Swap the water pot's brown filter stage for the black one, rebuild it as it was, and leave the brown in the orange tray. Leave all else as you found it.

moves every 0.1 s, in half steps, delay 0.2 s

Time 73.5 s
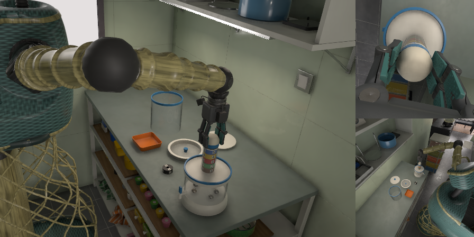C528 R540648497499600500585501553054e469553409

R500496504500396500500
R500494504500396500500e500514494
R500490504502402500500
R500490504502438500500
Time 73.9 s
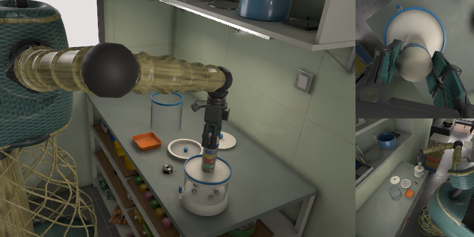C528 R540647497500600500523501597054e469556408

R500494504
R500496506500496498500
hold
hold
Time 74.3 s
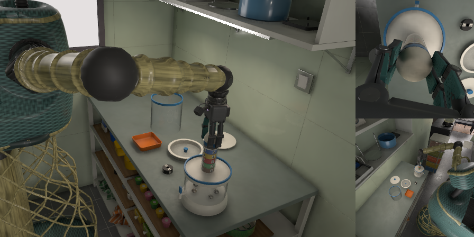C528 R540646497499600500476500597054e469557407

hold
R500476504
R500452504
R504440506
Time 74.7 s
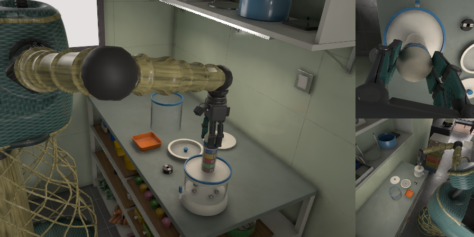C528 R540646497500600499476501597054e469557407

R510448507500504500500e500486506
R529474515500510500500e517486521
R549504521500518500500
R572524530500524500500
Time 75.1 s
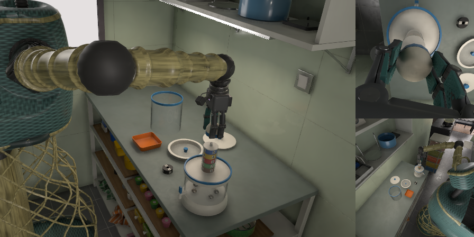C528 R541636498500600500477500597054e467554407

R584536538500528500500
R584550540500530498500e566496577
R578564538500532498500e562510571
R568580532500532498500e558520567
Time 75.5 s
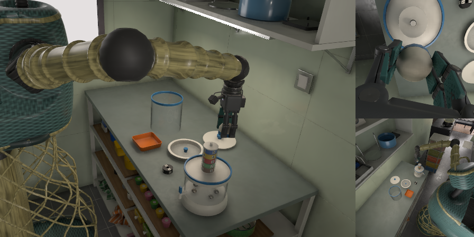C528 R555640504499600500493500600054e478550419

R560590527500530498500e553526563
R556592527500530496500e551534561
R556592527500530496500
R553594525500532498500
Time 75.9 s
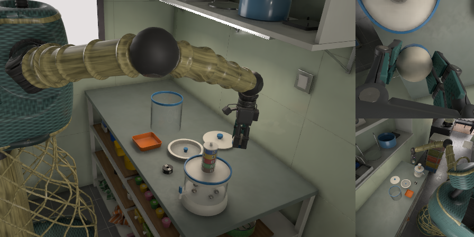C528 R571656511499600500516501599054e491553435

R553594523502532498500
R551594523502530498500e541556560
R551594521500530498500e539562562
R547598522500532498500e535564564
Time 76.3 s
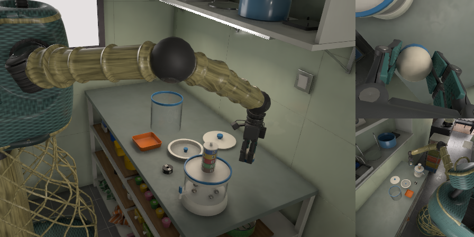C528 R583676517499600500539500592054e502562450

R541598520500530496500e531566560
R529598514500518496500e523568547
R516590507e518566535
R504570502500502498500
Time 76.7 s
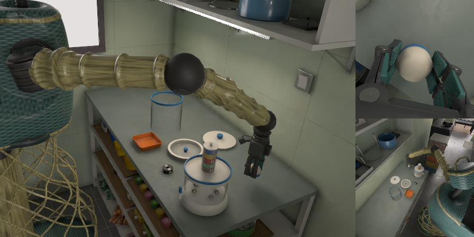C528 R593698521499600500559501581054e510577464

R500544500
R498518500
R498504500500500500520
hold
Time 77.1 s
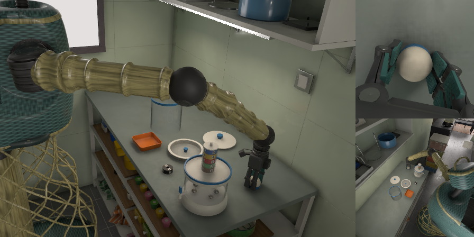C528 R596713522500600500561500579054e512587469

hold
hold
hold
R498498500
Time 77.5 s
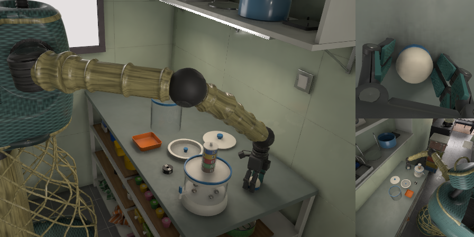C528 R596714522500600500561500579074e513588470

hold
hold
hold
hold
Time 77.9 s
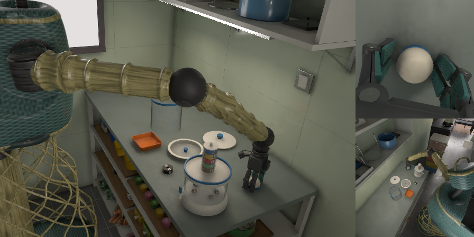C528 R596714522500600500561500579074e513588470

hold
R500476502
R500450500
R494422498
R484406495e484438465
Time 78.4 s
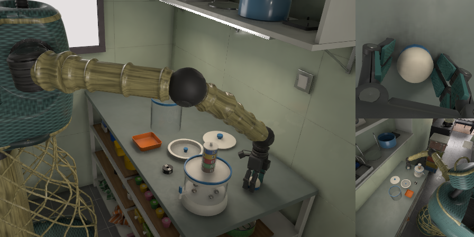C528 R596712522500600500561500579074e512587469

R473396489500502500500e477432451
R461398484500506500500e471428445
R453402480500506502500e465428444
R449402479500506502500e461432442
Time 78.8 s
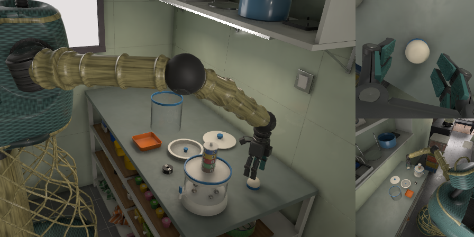C528 R593693521500600500562500579074e509573462

R447404477500506502500e457436440
R445404477498506502500e455442440
R445406477498506502500
R443406477500506502500
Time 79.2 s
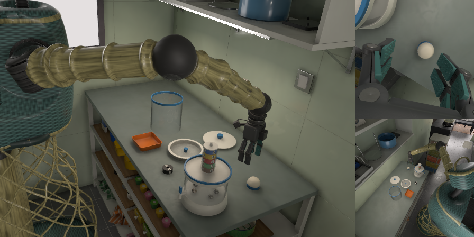C528 R582673516501600501565499576074e500558449

R443408475500504502500
R441410475498504502500e447464443
R439424475498506502500
R432444472500506502500
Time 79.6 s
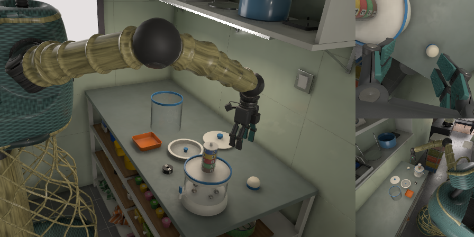C528 R570653511501600501568499573074e489547436

R420470466500504502500
R412490461500504502500e442510429
R416500462498506502500e446520433
R430502470e457522446
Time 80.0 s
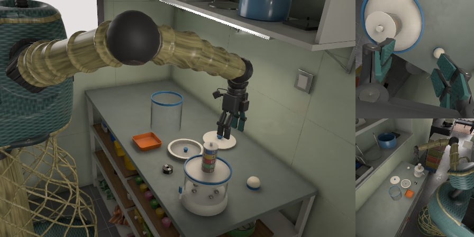C528 R555640504501600501571499571074e477543422

R455510482
R476518493500502502500
R490516499
hold
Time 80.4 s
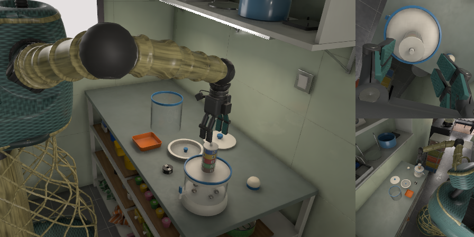C528 R541641498501600500573499569074e467547410

hold
hold
R496514500
R494530500
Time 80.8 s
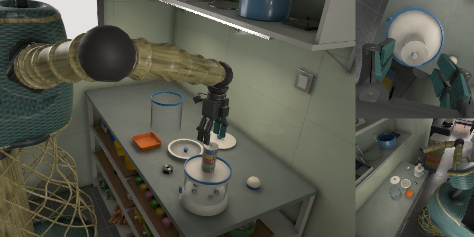C528 R540643497500600500573500568074e467548410

R494544500
R498548500
R498542500
R498528502
